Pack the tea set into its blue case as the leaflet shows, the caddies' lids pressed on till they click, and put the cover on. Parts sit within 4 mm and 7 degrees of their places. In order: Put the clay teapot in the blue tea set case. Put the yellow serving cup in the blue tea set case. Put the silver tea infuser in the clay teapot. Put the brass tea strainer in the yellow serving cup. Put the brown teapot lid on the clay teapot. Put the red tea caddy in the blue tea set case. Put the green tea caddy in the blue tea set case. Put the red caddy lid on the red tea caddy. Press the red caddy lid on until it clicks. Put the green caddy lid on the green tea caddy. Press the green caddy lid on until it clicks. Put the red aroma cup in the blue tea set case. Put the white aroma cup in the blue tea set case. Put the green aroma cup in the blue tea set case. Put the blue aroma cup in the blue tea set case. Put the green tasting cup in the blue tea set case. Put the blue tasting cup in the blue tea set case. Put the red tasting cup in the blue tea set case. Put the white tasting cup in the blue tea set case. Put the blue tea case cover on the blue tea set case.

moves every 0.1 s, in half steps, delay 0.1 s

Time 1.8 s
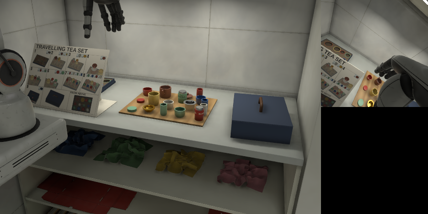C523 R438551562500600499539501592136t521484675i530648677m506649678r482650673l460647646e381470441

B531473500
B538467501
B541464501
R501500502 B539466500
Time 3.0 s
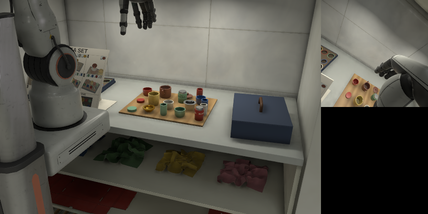C523 R469551578500600499539501592136t521484675i530648677m506649678r482650673l460647646e412470456

hold
hold
Ri499500500m500493500r500499500
Ri496500500m500459494r500474501l501492504
Ri494500500m501425465r501432485l504456509
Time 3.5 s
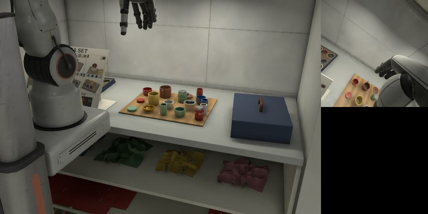C523 R469551578500600499539501592128t521485675i527648677m505619675r482631674l461641649e412470456

Ri493500499m503430440r503414443l509417484
Rm504461439r503443428l509422443
Rr502480444l506460433
Rm500497487l501493462
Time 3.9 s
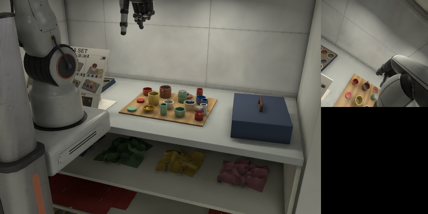C523 R469551578500600499539501592098t521484675i522644678m509563609r485557602l470553599e412470456

Rl499503489
R500502500t500502500i500499500r500500497l500502496
R507512505500494500500t500507501i500494500
R513524512500488500500t500512501i500491500
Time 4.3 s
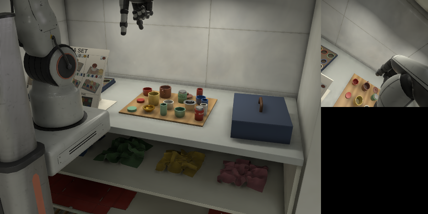C523 R470552578500600499537501593092t522488676i522639679m509562606r485557594l469556586e412470457

R521536519500482500500t500515501i500492499
R524542522500476500500t500513500i500491499
R526546525503472500500t500512500i500489500
R528548527503468500500t500512500i500488500
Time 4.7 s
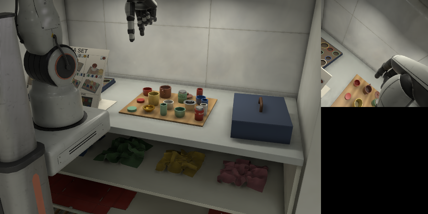C523 R475562584500600499518501598065t522507677i522624678m509562606r485557594l469556585e417469467

R526546525503466500500t500512500i500488500
R524544522503466500500t500511500i500490500
R522542520503464500500t500503500i500495500
R522538520503464500500t500503500i500498500
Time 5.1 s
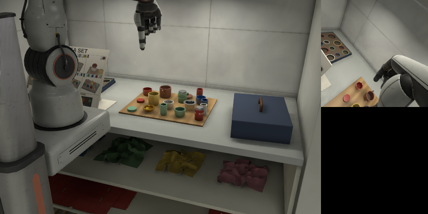C523 R480572589500600500490500600049t522517677i522613678m509562606r485557594l469556585e427470480

R522538520503466500500t499500500i500498500
R521538519501466502500t500507499i500492499m500500497r500501498l501500498
R518538519501466502500t500503500i499500500m500500499r500501500l501500499
R520536517503466500500t500501500i500502500r500500501
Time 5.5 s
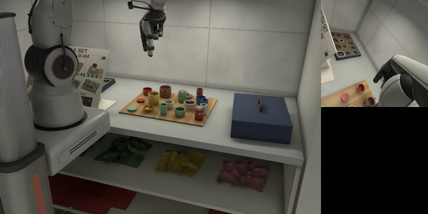C523 R485580594500600500464499593043t522522676i521610678m509562604r486557593l470556584e438474492

R520536517501466502500
R518536519500466500500i500501500m500500501
R518536519500466500500
R520534517501466502500
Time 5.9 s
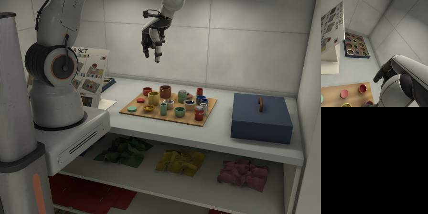C523 R488587598500600501443499582045t521521676i521612678m509561605r486557594l470556584e449481503

R521536519501466502500
R521538519501466502500
R518538519500466500500
R520538520500466500500
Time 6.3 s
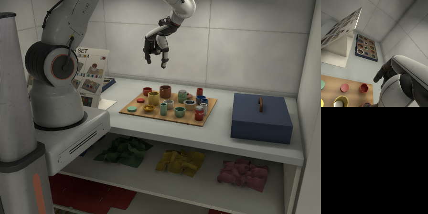C523 R494597603498600501421498562045t521521676i521612678m509561606r486557594l470556584e459492514

R521538522500466500500
R524542522500466500500
R523546525500468500500
R523548525500468500500
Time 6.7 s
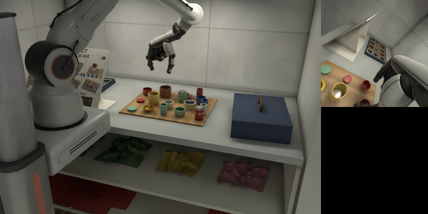C523 R499607609498600501408498539045t521521676i521612678m509561606r486557594l470556584e467508525

R523548525500470500500
R521544522500476500500
R514538514500484500500
R506528508502490499500
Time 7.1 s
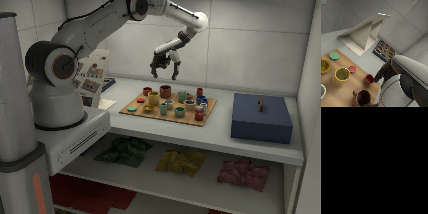C523 R503616613497600500403497523045t521521676i521612678m509561606r486557594l470556584e473527533

R503514503
hold
hold
hold
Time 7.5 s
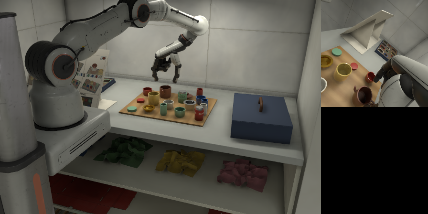C523 R503617613497600501403497522045t521521676i521612678m509561606r486557594l470556584e473529534

hold
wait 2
R497496497
hold
hold
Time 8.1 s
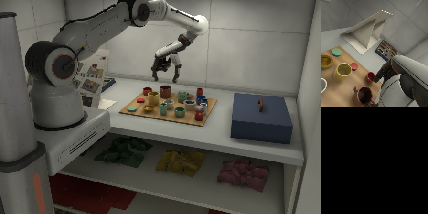C523 R503617613497600501403497522045t521521676i521612678m509561606r486557594l470556584e473528534

hold
R500504494
R499510490
R499516490
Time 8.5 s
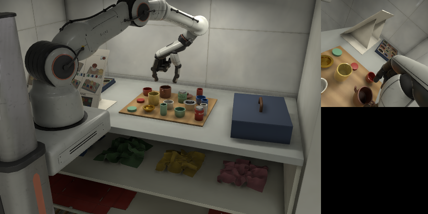C523 R503619612497600501403497522045t521521676i521612678m509561606r486557594l470556584e473528534

R498522494
R500528497
R499530498
R499526498
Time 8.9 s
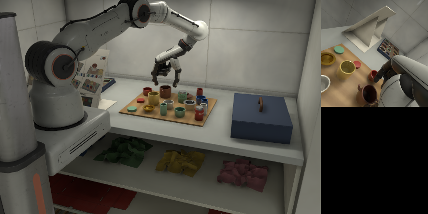C523 R503625612497600500403497522045t521521676i521612678m509561606r486557594l470556584e474530534

R499524498t500504500i500497500
R499518498t500506500i500495500
R499510498i500495500
Rt500505500i500495500
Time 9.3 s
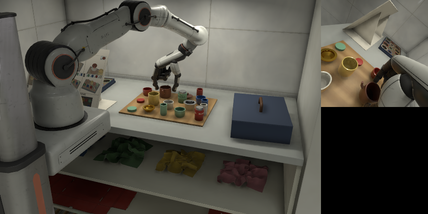C523 R503629612497600501403497522037t521526676i521607678m509561606r486557594l470556584e474533535

Rt500504500i500495500
Rt500504500i500495500
Rt500499500i500495500
Rt500502500i500498500r500500499
Rt500506499i500494499m500500497r500501497l500500498
R499496498t501510499i501492499m500499495r500500496l501500496
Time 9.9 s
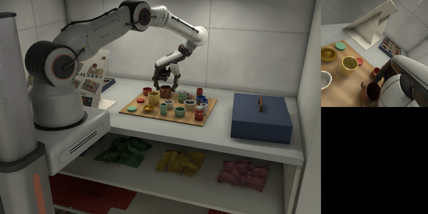C523 R503629612497600501403497522034t521527677i522604678m509561605r486557593l470556584e474532535

R499482498r500500496l501501496
R497466500t501510499i501491499m500500495r500500496l501501496
R484450506500504500500m500500495r500500496l501501497
R465448514500508500500m500500496r500501496l500501497
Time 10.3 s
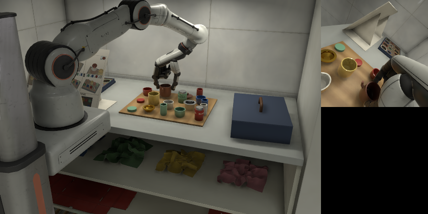C523 R502623612497600501403497524031t522529677i522603678m509561598r486557587l470557579e473528534

R435462528500514500500m501500496r500501496l500501497
R414482541500520500500m501500496r500501496l500501497
R401494547500526500500m500500496r500501496l500501497
R399496548501528502500m500501497l500501497
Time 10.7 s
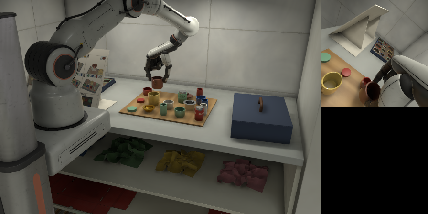C523 R488618619498600500406498535031t522529677i522603678m510561593r486558583l469558575e464516534

R398498547501530502500m500502498r499502498
R398498547503534500500
R401498547504536499500m500502498r499502498
R404496544504536499500
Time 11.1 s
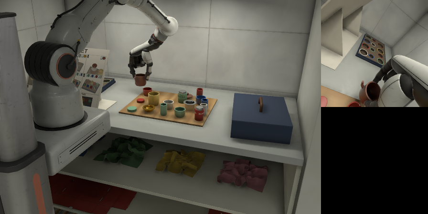C523 R466618630498600500417498556032t522529677i522603678m509563590r485560580l469559573e452507534

R404498544504536502500
R404498544504538502500
R408498543503538500500
R410498542504538499500
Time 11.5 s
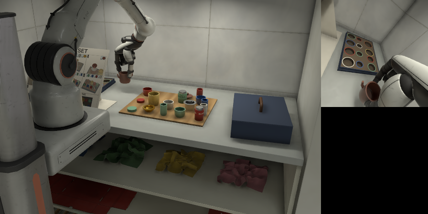C523 R443618642498600500439498580033t522529677i522603678m509564589r485560580l469559572e441501534

R410498542504536499500
R408498543504536499500
R416498540504534499500
R422498537503530500500
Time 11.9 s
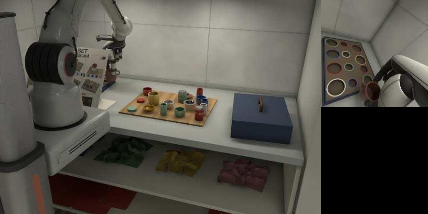C523 R426619650499600501460498592033t522529677i522603678m509564589r485560580l469559572e429498535

R429496534502528499500
R438498529502524499500
R442496528504522499500
R445498525503520497500
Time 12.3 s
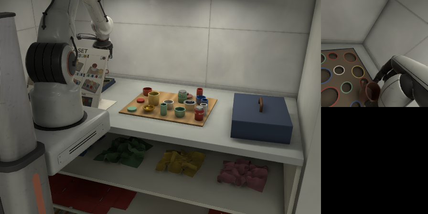C523 R412619657499600501480499598033t522529677i522603678m509564589r485560580l469559572e420500537

R445496525502518499500
R444496526503518500500
R445498528503518500500
R444496526502518499500
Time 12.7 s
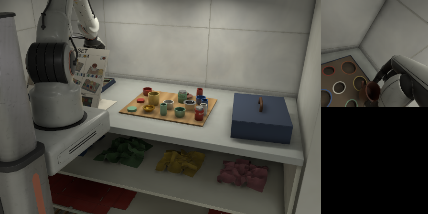C523 R398619664499600502496498600033t522529677i522603678m509564589r485560580l469559572e413504540

R434498530502520499500
R416498540502524499500
R414500541502522499500
R426498536503518497500
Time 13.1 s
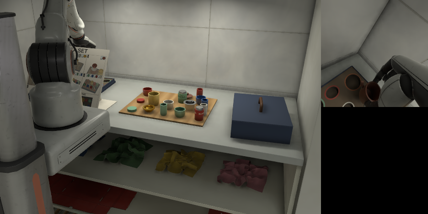C523 R383619671499600502510498599033t522529677i522603678m509564589r485560580l469559572e403513545

R447504524502512499500
R466510513502506499500
R487510506t499509498i501490498
R496502501
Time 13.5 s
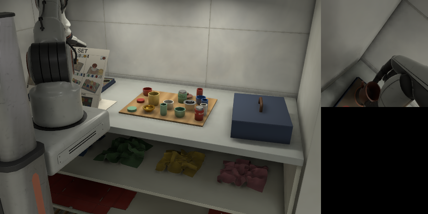C523 R373622677501600502518498598033t522529677i522603678m509564589r485560580l469559572e397521548

hold
hold
hold
hold
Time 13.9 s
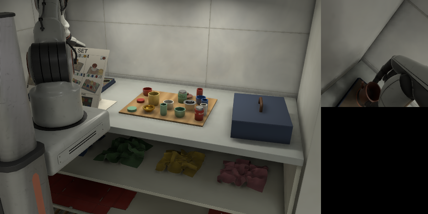C523 R373622677501600502518497598033t521529676i522602678m509564589r485560580l469559572e397521548

hold
R503496497
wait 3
R503502500501502502500
R505508503t501510499i500492499
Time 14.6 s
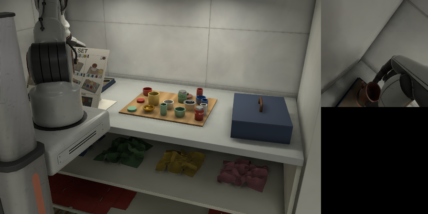C523 R373622677500600503518497598033t521529676i522602678m509564589r485560580l469559572e397521548

R504516502500502500500
R502520499
R500524497
R502520499t501507499i501493499
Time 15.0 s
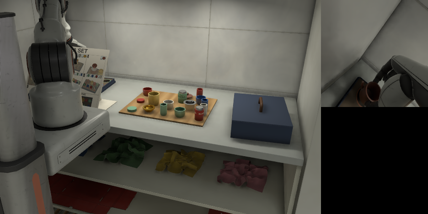C523 R374627678500600502519498598033t521530677i521603678m509564589r485560580l469559572e397525549

R502514499t500502500i500498500
R500510497t500499500i500501500
R500506497i500502500
Rt500499500i500502500
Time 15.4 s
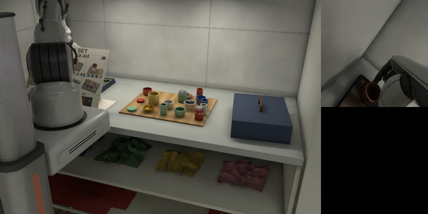C523 R373630678500600503519497598036t521528677i521605678m509564589r485560580l469559572e397526550

Rt500498500i500502500
Rt500494500i500506500m500499503r500499502l500499502
Rt500495500i500505500m500499508r501496504l500500504
Rt500498500i500503500m500497510r500498508l500499505
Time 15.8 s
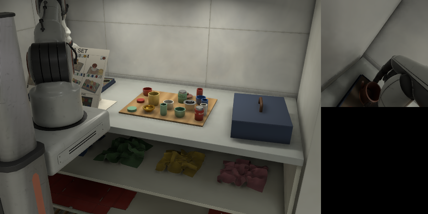C523 R373630678500600503519497598042t521523677i521610678m509563593r486558582l468559574e397526550

R503494497m499499510r500499506l501497508
R502480496i500499500m499500508r500500504
R503460495r500500503l501500503
R512442487500498500500m500500503r500500503l501500502
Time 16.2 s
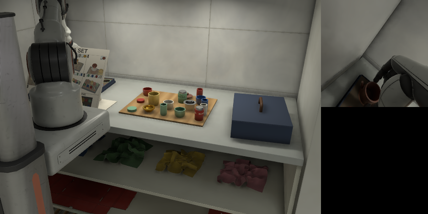C523 R374627678500600503519497598042t521523677i521610678m509562603r486557588l469556582e397524549

R529434476500496500500r500500503l501500502
R550436460500494500500r500500503
R567444446499492498500r500500503l501499501
R581458437497492500500
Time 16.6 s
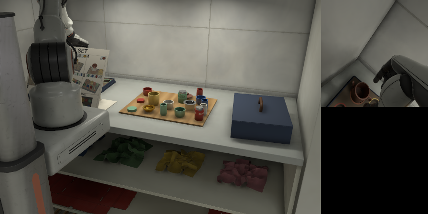C523 R383613670501600504515496599041t521523677i521610678m509561605r486557593l470556584e403507541

R585470434498492501500
R587480432498490501500
R588484431497490500500
R588488431497490500500
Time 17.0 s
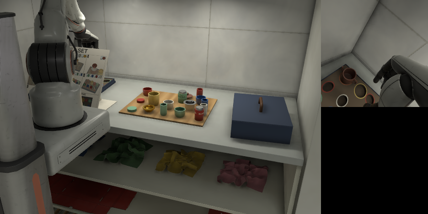C523 R399608658500600504508496600041t521523677i521610678m509561605r486557594l470555584e413493530

R584492432497490500500
R578496437497490500500
R571498445497490500500
R565498450497492500500
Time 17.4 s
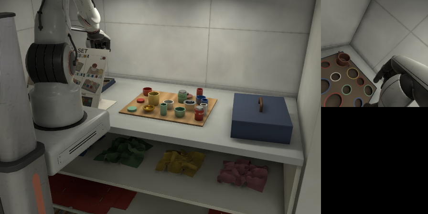C523 R418607643500600504500496600041t521523677i521610678m509561605r486557594l470555584e421485521

R564498449497492500500
R564498449497492500500
R568500448498490501500
R571500445498490501500
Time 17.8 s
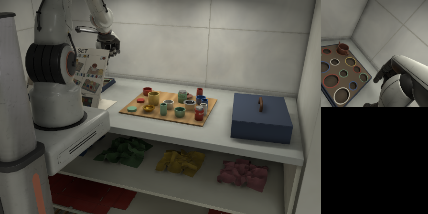C523 R430607633500600503495497600041t521523677i521610678m509561605r486557594l470555584e426482515

R578500440497490500500
R584500432499488498500
R585500431500488500500
R588502431498488501500
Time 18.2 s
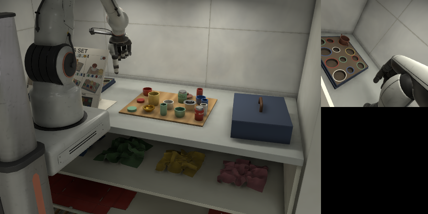C523 R450606618500600504486496599041t521523677i521610678m509561605r486557594l470555584e433479507

R587502432497488500500
R587504429496490498500
R587506429497490500500
R587510429497490500500
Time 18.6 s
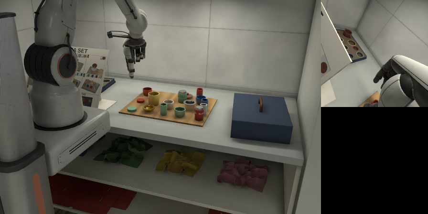C523 R466607606499600504479496598041t521523677i521610678m509561605r486557594l470555584e439478502

R585518431497492500500
R582524433497492500500
R569534445496494498500
R553542458496496498500
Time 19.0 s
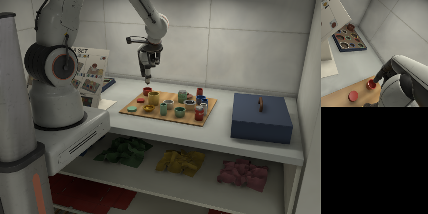C523 R485612591499600504473496596041t521523677i521610678m509561605r486557594l470555584e448480501

R532542473
R514534486499498498500
R503522495499498498500
hold
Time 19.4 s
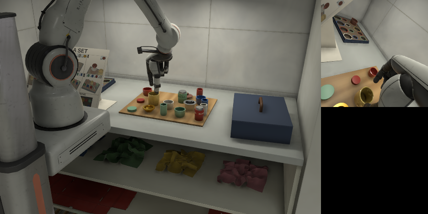C523 R490619587499600503471497596041t521523677i521610678m509561605r486557594l470555584e453483503

hold
hold
hold
hold
R496500498
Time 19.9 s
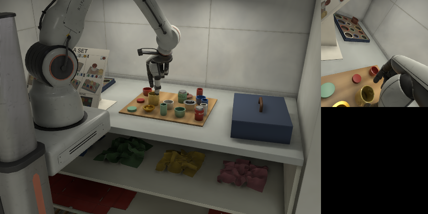C523 R490619587499600503471497596041t521523677i521610678m509561605r486557594l470555584e453483504

hold
hold
hold
R499504498
R499512498
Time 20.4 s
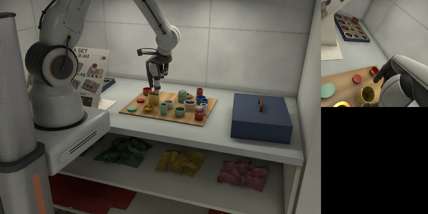C523 R489620587499600503471497596041t521523677i521610678m509561605r486557594l470555584e453483504

R499518498
R499522498
R499524498
R499522498t500504500i500495500
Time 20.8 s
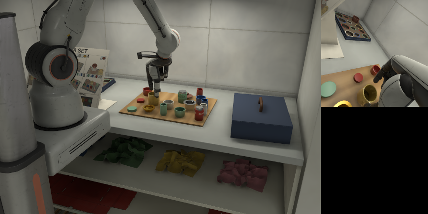C523 R489624587499600502471497596041t521523677i521610678m509561605r486557594l470555584e455485506

R500516500t500506500i500493500
R499510498t500506500i500493500
Rt500505500i500493500
Rt500505500i500493500
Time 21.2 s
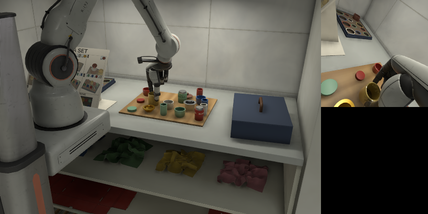C523 R489628587499600502471497596032t521529677i521603679m509561605r486557594l470555584e457487507

R500498497t500505500i500492500
Rt500502499i500495499
Rt501506499i501492498m500500497r500500497l500501498
Rt501508498i501491497m500500495r500500496l501500496
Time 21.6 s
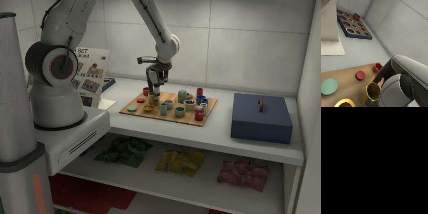C523 R489628587499600503471497596030t521530677i521600679m509561605r486557594l470555584e457487507

R499490498i501492498r500500496l501501496
R499474498t501510499i501492499m500500495r500500496l501501496
R491454505m500500496r500500496l501501496
R480440514t500509499m500500496r500501496
